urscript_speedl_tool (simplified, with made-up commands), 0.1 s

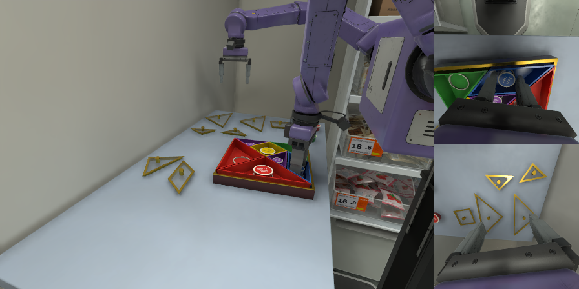R 72 153 1007, 0 100 0, -100 0 10, 94. L 225 315 583, 0 100 0, -51 0 -86, 41. Base. Camera 355, 1 40 92, 100 -1 0

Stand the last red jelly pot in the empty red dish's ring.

right: speedl(in_tool([0.000, 0.000, 0.000, 0.00, 0.00, 0.00]), a=5)
right: rq_move(84)
left: speedl(in_tool([0.002, 0.020, -0.111, 0.00, 0.00, 0.00]), a=5)
left: rq_move(143)
set_base([0.000, 0.000, 0.00])
